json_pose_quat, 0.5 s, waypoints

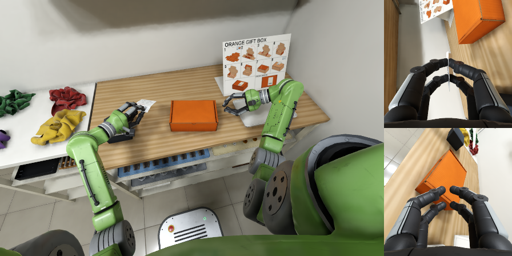R 533 -298 1027, 34 78 -53, 70 16 70, 6, tips 18 -11 146, 18 11 146, -18 11 147, -18 -11 147. L 578 96 1068, 70 -66 -27, -17 21 -96, 0, tips 18 4 144, 18 -5 144, -18 -3 144, -18 6 144. Base. Head -14 56. Camera 102 -18 1566, 54 -14 -83, -24 -97 0
{"right": {"position": [0.533, -0.298, 1.027], "rotation": [0.048, -0.429, -0.761, -0.484], "gripper": 0.006, "thumb": [0.018, -0.011, 0.146], "index": [0.018, 0.011, 0.146], "middle": [-0.018, 0.011, 0.147], "ring": [-0.018, -0.011, 0.147]}, "left": {"position": [0.578, 0.096, 1.068], "rotation": [0.247, -0.303, 0.736, -0.552], "gripper": 0.000, "thumb": [0.018, 0.004, 0.144], "index": [0.018, -0.005, 0.144], "middle": [-0.018, -0.003, 0.144], "ring": [-0.018, 0.006, 0.144]}, "base": [0.000, 0.000, 0.000], "head": [-0.246, 0.977]}

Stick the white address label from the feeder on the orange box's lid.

{"right": {"position": [0.532, -0.298, 1.027], "rotation": [0.049, -0.429, -0.761, -0.484], "gripper": 0.007, "index": [0.018, 0.011, 0.147], "ring": [-0.018, -0.011, 0.146]}, "left": {"position": [0.576, -0.095, 1.066], "rotation": [0.281, -0.315, 0.734, -0.532], "thumb": [0.018, -0.027, 0.122], "index": [0.018, 0.035, 0.113], "middle": [-0.018, 0.035, 0.117], "ring": [-0.018, -0.036, 0.109]}}
